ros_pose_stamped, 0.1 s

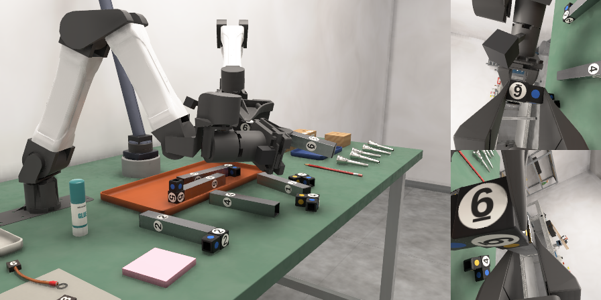R 414 44 944, 39 92 -8, 25 -2 97, 25. L 327 15 951, 86 -46 -22, -24 2 -97, 46. Camera 868 -680 1103, -63 74 -22, 76 65 1
right_pose: {position: {x: 0.4138, y: 0.0444, z: 0.9441}, orientation: {x: 0.230, y: 0.698, z: 0.676, w: 0.054}}
right_gripper: {position: 0.0245}
left_pose: {position: {x: 0.3267, y: 0.0147, z: 0.9514}, orientation: {x: -0.432, y: 0.651, z: -0.551, w: 0.294}}
left_gripper: {position: 0.0461}

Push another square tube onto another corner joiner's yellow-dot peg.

right_pose: {position: {x: 0.4172, y: 0.0438, z: 0.9427}, orientation: {x: 0.239, y: 0.698, z: 0.673, w: 0.060}}
right_gripper: {position: 0.0145}
left_pose: {position: {x: 0.3292, y: 0.0169, z: 0.9505}, orientation: {x: -0.430, y: 0.654, z: -0.551, w: 0.288}}
left_gripper: {position: 0.0361}
